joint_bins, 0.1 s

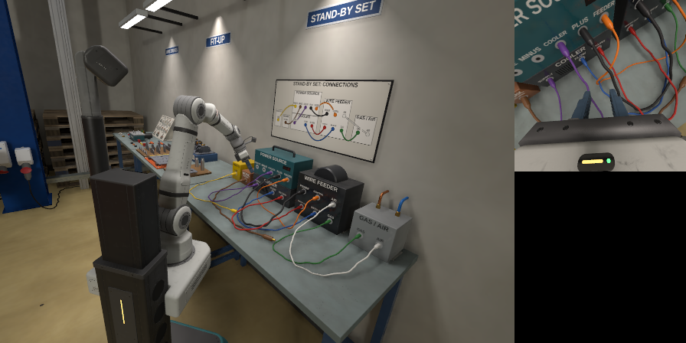R joints 9 12 104 -32 52 75, 566 -171 220, 20 -45 -87, -92 -40 0, 35. Torso joints 439. Base. Camera -637 -457 616, 93 19 -31, 23 -97 7

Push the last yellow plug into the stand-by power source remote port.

125 125 136 126 132 147 80 128 128 128 128
